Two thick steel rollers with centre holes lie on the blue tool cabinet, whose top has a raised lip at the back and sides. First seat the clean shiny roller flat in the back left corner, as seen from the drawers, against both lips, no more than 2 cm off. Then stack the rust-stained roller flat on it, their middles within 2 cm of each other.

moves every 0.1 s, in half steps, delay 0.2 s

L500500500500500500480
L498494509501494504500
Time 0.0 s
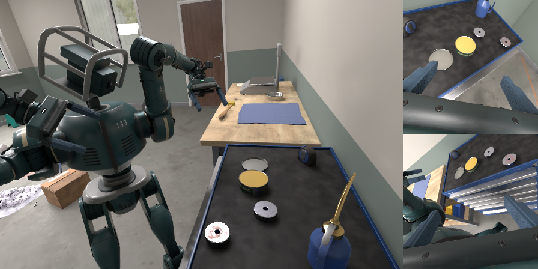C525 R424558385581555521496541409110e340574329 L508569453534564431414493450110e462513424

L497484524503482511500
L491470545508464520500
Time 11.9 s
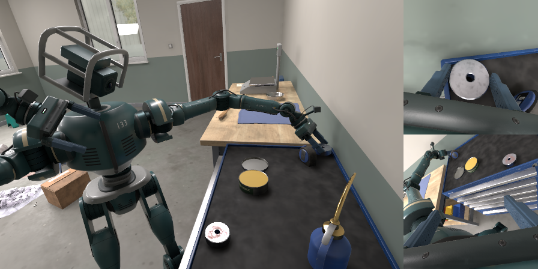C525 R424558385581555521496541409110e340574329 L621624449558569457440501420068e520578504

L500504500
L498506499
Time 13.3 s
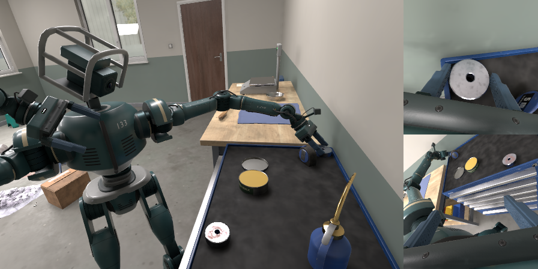C525 R424558385581555521496541409110e340574329 L622626450558568456440500420068e521578503

hold
hold
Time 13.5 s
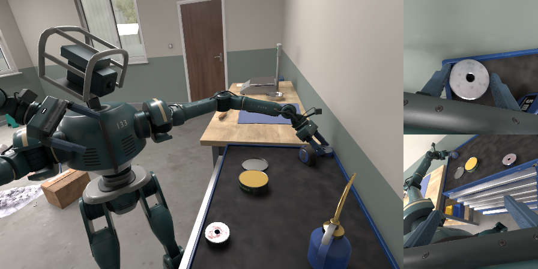C525 R424558385581555521496541409110e340574329 L622626450558568456440500420068e521579502

L501500504500498500510
L501500504500498500508
hold
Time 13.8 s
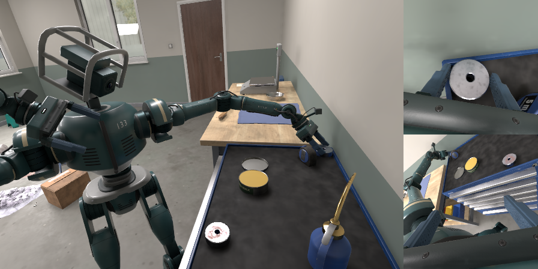C525 R424558385581555521496541409110e340574329 L623626450558568456440500420069e521579502

hold
L498492501
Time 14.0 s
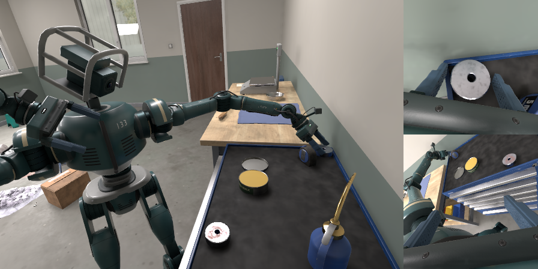C525 R424558385581555521496541409110e340574329 L623625450558568456440500420076e521579502

L496472501
L489446499500502500500
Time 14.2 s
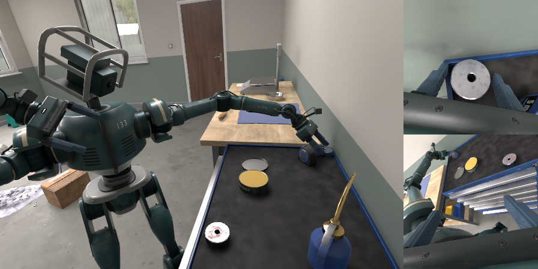C525 R424558385581555521496541409110e340574329 L623626450558568456440500420076e521579502

L479424494500506500500
L463412482500508500500
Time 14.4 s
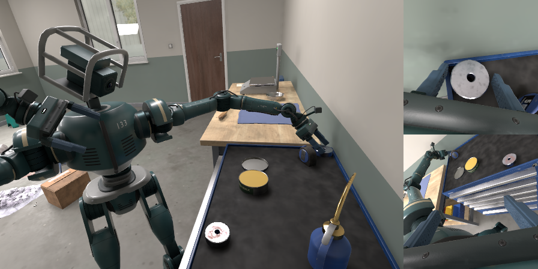C525 R424558385581555521496541409110e340574329 L622622450558568456440500420076e521578504

L445414469500512500500
L427432453500514500500
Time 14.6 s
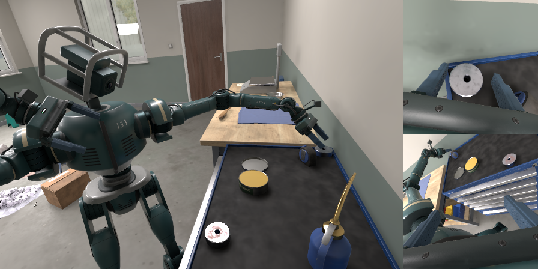C525 R424558385581555521496541409110e340574329 L620613449557568455438500421076e519576506

L416454442500514500500
L409478436500514500500
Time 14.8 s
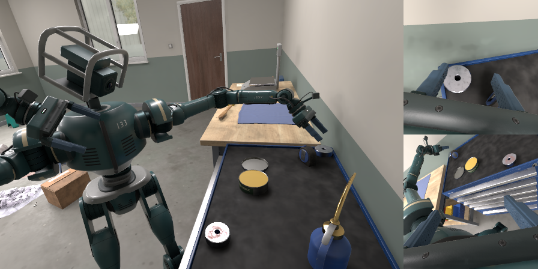C525 R424558385581555521496541409110e340574329 L613604446556568453435500424076e517574509

L408494432501516502500e483494520
L408506430501516502500e491500511
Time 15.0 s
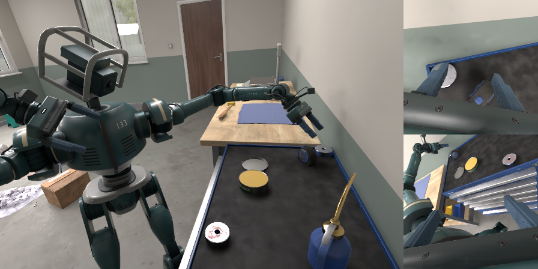C525 R424558385581555521496541409110e340574329 L604600439554568450432501427076e514573512

L405512427501516502500e491500511
L406512430500514500500e497498503
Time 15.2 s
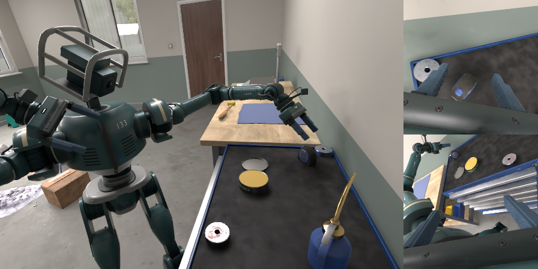C525 R424558385581555521496541409110e340574329 L594600432551568447428500431076e513573513

L406512430500514500500
L405512428500514500500
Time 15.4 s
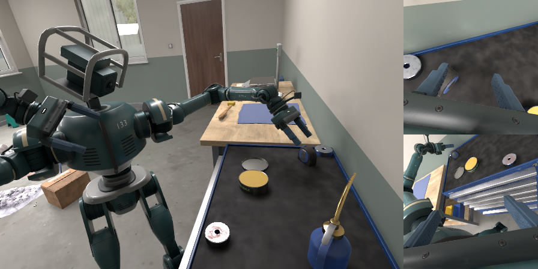C525 R424558385581555521496541409110e340574329 L584601424548568445424501435076e513572514

L407512428501514502500
L407514428501516502500
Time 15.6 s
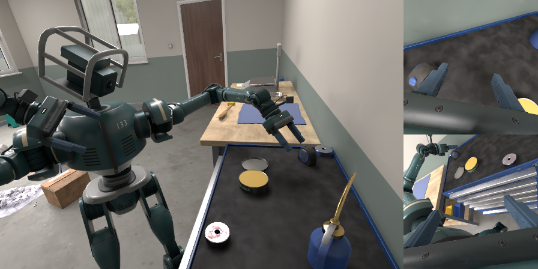C525 R424558385581555521496541409110e340574329 L575602417546568443421501439076e513572513

L408514430499516502500
L406512432498514501500
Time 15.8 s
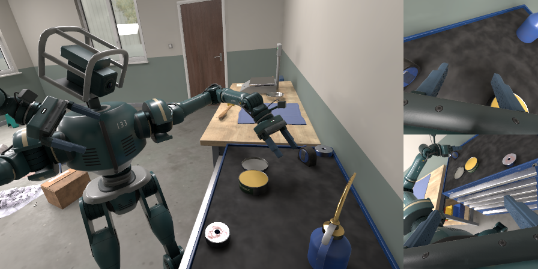C525 R424558385581555521496541409110e340574329 L565604409542569441418501443076e515573511

L406512432500514500500
L408512432501514502500
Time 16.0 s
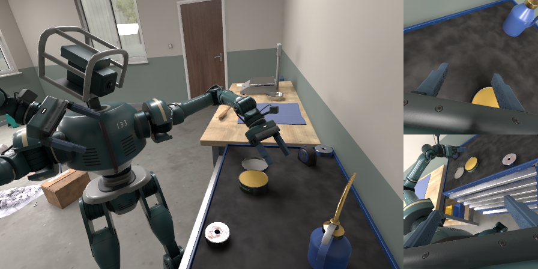C525 R424558385581555521496541409110e340574329 L555605402539568438415500447076e518574508

L405514428501514502500
L405514428500514500500
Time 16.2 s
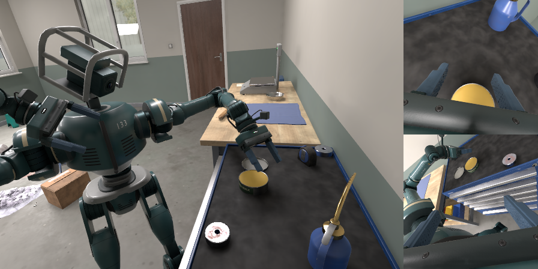C525 R424558385581555521496541409110e340574329 L545606395536568436413501451076e521577503

L406512430500516500500
L406512432500516500500e530532414
